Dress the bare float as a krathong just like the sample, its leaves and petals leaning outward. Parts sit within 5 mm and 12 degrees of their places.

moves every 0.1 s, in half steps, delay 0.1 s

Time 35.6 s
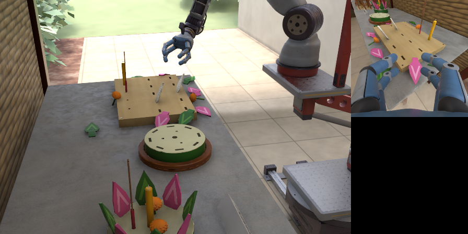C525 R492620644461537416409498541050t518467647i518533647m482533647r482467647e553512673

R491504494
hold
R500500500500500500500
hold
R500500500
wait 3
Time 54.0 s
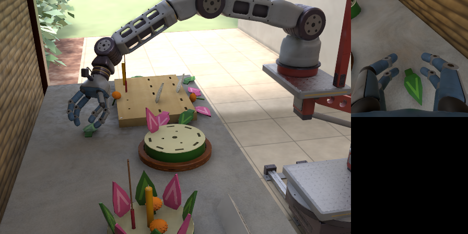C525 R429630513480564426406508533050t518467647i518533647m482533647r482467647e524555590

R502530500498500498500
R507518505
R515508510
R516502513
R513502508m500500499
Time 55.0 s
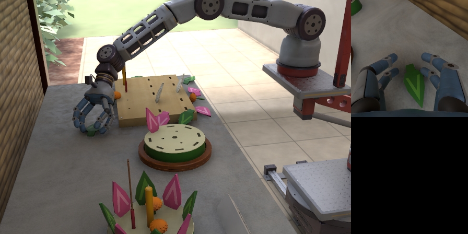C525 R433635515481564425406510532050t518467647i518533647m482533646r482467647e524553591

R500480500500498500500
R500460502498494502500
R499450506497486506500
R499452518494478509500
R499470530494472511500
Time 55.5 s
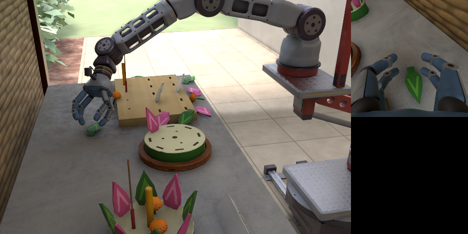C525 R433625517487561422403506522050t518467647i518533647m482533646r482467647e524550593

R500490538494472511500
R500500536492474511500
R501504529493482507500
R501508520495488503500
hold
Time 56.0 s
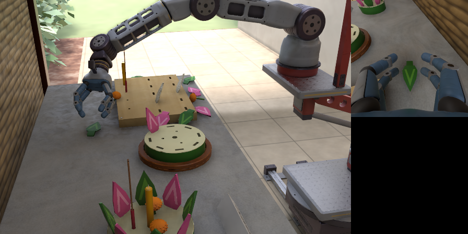C525 R433625524496557418400500505050t518467647i518533647m482533646r482467647e521555599

R499502504
hold
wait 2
R500506500502500500500
R502514500502502500500
R502528498504504501500
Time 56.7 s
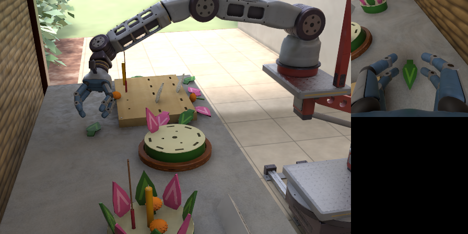C525 R433626524496558418400500505050t518467647i518533647m482533646r482467647e521556599

R502536498
R500538498
R500534500
R500522500
R500514500
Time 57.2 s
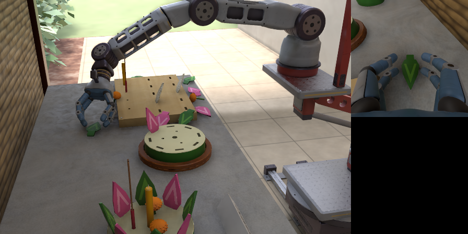C525 R434635524495559419400500506050t518467647i518533647m482533646r482467647e520560598

hold
hold
hold
Rm500490501r500512500
Rm500492503r500513500
Rm500492503r500508503
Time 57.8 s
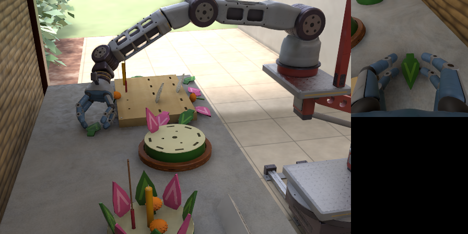C525 R434635524495559419400500506050t518467647i518533647m482529647r482472647e520560598

Rm500490501r500508502
R500502500m500488500r500508502
Rm500487499r500510501
Rr500511499
hold
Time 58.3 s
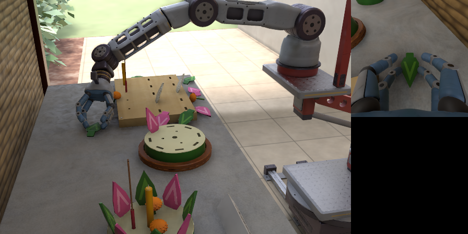C525 R434634524495559419400500506050t518467647i518533647m482526651r482475652e520560599

Rr500512498
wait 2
R500496498
R502482498502500500500
R505454497508500501500
R509428495516500503500
R522404489528498504500
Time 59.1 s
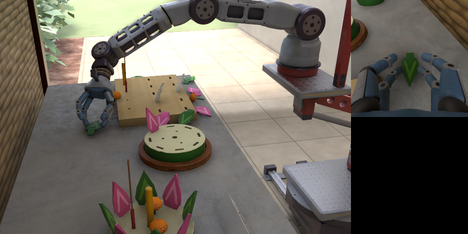C525 R434629524495561421400499506050t518467647i518533647m482526651r482475652e522552598

R541394482539496506500
R563394474547494508500
R578406470552494506500
R589422466554492505500
R597436461556492505500
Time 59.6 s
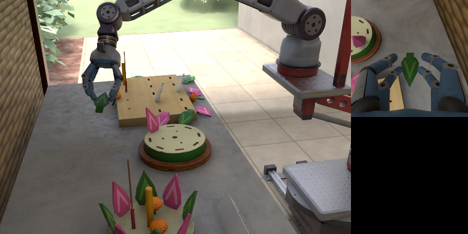C525 R450603518494587451400493500050t518467647i518533647m482526651r482475652e537526588

R604452458558492505500
R610462457560492504500
R612478457558492503500
R614492456557492501500
R612510457555492501500
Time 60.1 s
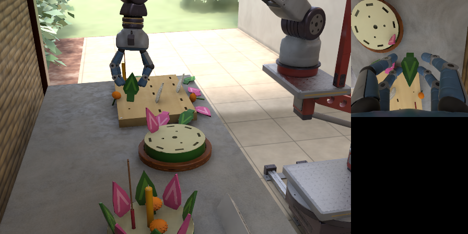C525 R476595509493600496401493489050t518467647i518533647m482526651r482475652e553518571

R606528458551492500500
R589548466543494499500
R567560472535496497500
R541566484527496498500
R524560492518496499500
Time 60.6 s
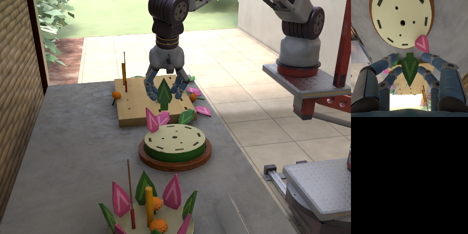C525 R495605502494596528402499482050t518467647i518533647m482526651r482475652e560529554

R509544497
R502528498
R500512500
hold
hold
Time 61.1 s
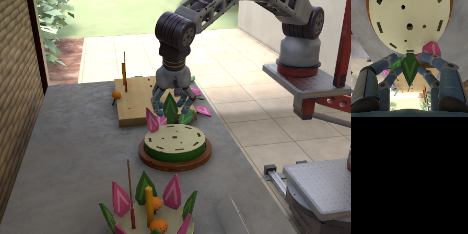C525 R497613501494594533402500481050t518467647i518533647m482526651r482475652e559533552

hold
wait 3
R500500498502500498500
R499502496
R499504492503498496500
R499504494503498496500
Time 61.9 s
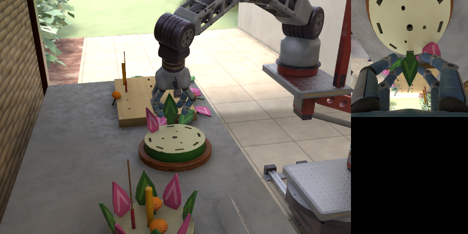C525 R497613501495594534402502480050t518467647i518533647m482526651r482475652e559535551

R499504494503498496500
R498504498
R500506502
hold
R500504502
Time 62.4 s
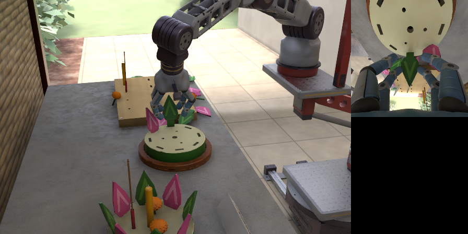C525 R497614500496593535402504480050t518467647i518533647m482526651r482475652e558538550

R500508500
R500512500
R500512500
R500498500
R500498500
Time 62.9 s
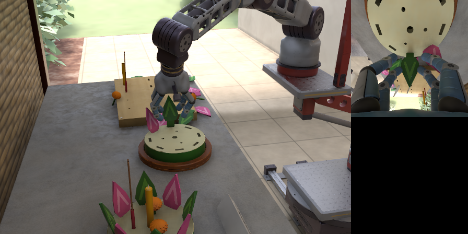C525 R497615501496593536402503480050t518467647i518533647m482526651r482475652e558538550

hold
hold
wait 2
R500494502
R500490502
R500484500
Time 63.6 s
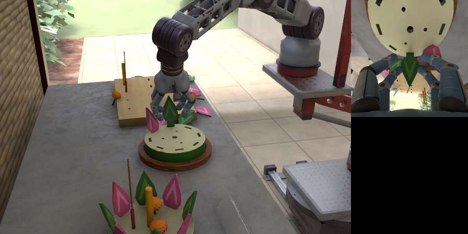C525 R497614501496593535402504480050t518467647i518533647m482526651r482475652e558538551

R500486500
hold
R500498500
hold
hold
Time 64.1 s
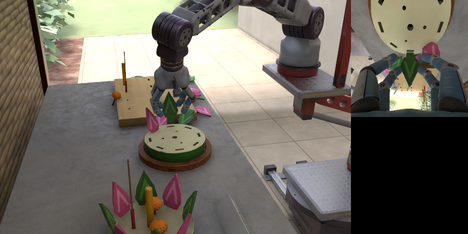C525 R497612501496594535402504480050t518467647i518533647m482526651r482475652e558537551

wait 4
R500504498502500500500
R501508496502498502500
R501510494502498502500
R501504496
R500506498
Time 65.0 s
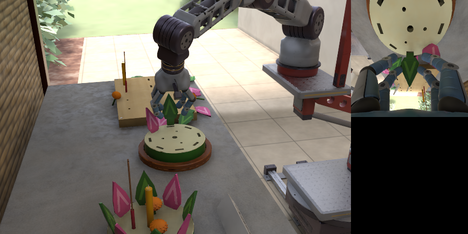C525 R497613500495593536402503479050t518467647i518533647m482526651r482475652e559539550

R500504502
R499504504
R499506504
R500510502
R500512500
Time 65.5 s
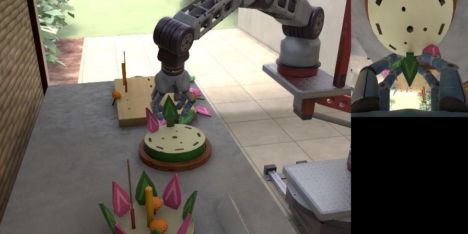C525 R497615500495593536402503479050t518467647i518533647m482526651r482475652e558538550

R500512500
R500512500
R500512500
R500512500
R500512500
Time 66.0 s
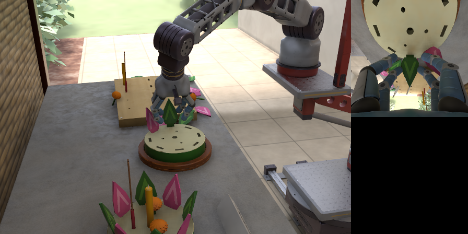C525 R497618501495593536402503479050t518467647i518533647m482526651r482475652e558539550

R500510500
R500506500
hold
hold
hold
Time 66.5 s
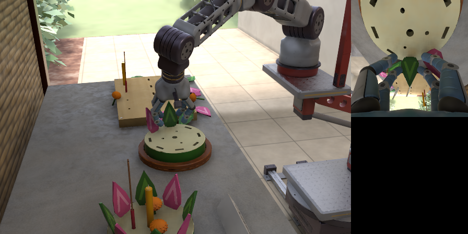C525 R497620501495593536402503479050t518467647i518533647m482526651r482475652e558540549

Rm500503500r500496500
Rm500505499r500495499
Rm500506499r500494499
Rm500503499r500497499
Rm500501498r500497498
Rm500501498r500497498
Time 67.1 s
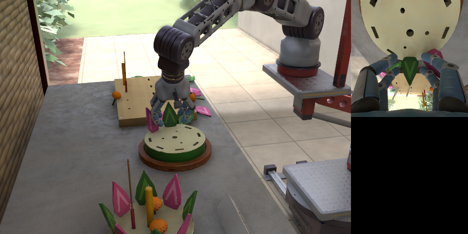C525 R497619501495593536402503479050t518467647i518533647m482531650r482469651e558540550

Rm500501498r500497498
Rm500500498r500499498
Rr500501498
hold
Rr500501499
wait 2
R500490500
R500478500
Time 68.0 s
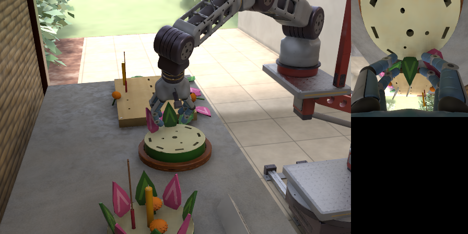C525 R497619501495593536402503479050t518467647i518533647m482531647r482469647e558540550

R500456500
R500438500496500499500
R500412500490500498500
R500400502486500498500
R499398504486500498500
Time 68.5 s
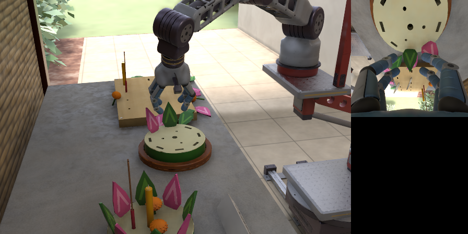C525 R497605500495595532402502479050t518467647i518533647m482531647r482469647e560531553

R499410504486500498500
R500426502490500498500
R500442500492500499500
R500462500
R500474502
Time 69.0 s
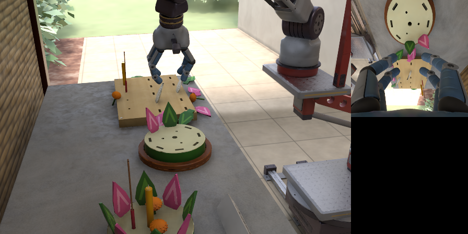C525 R497585501496597523402501478050t518467647i518533647m482531647r482469647e561523558

R500488500498500500500
hold
hold
hold
hold
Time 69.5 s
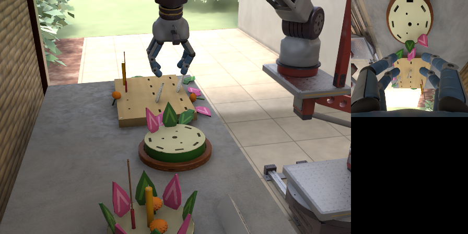C525 R497583501496597522402501478050t518467647i518533647m482531647r482469647e561522558

B500504500
B500517500
B500534500
B500547500
B500549500
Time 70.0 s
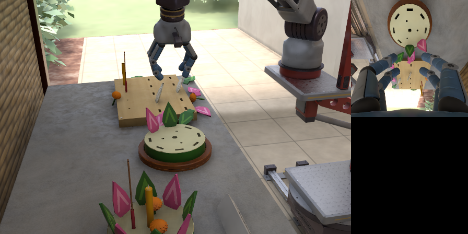C525 R499583490496598522402501478050t518467647i518533647m482531647r482469647e563522547

B500541500
B500525500
hold
R500500502
hold
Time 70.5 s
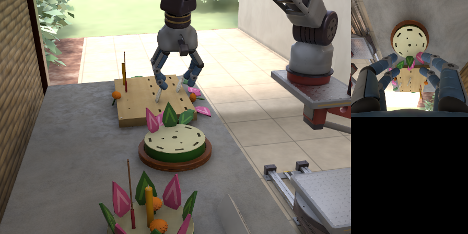C525 R501583479496597522402501478050t518467647i518533647m482531647r482469647e565523536

hold
hold
hold
R497504508500502500500m500502500r500498500
R495512519498504502500
R489522541496508501500
